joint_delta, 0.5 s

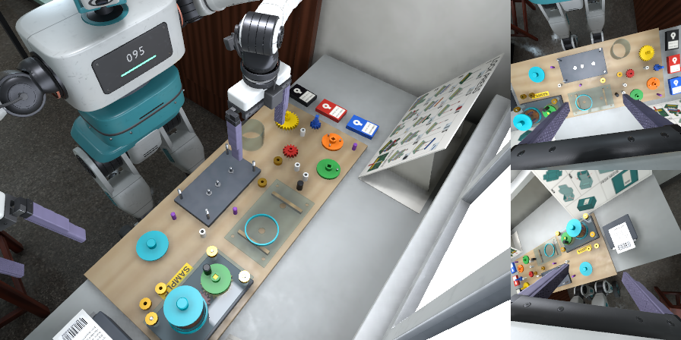R joints 25 102 -2 109 -59 89 -132, 372 -392 277, 22 30 -93, -41 -84 -37, 128. L joints 115 19 -91 80 -68 100 -117, 470 68 282, 0 0 -100, 0 100 0, 128. Torso joints 308. Base. Camera 820 -324 909, -38 42 -82, 73 68 0

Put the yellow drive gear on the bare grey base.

R689339383489445555573500 L500500499500500500500500 B500500500
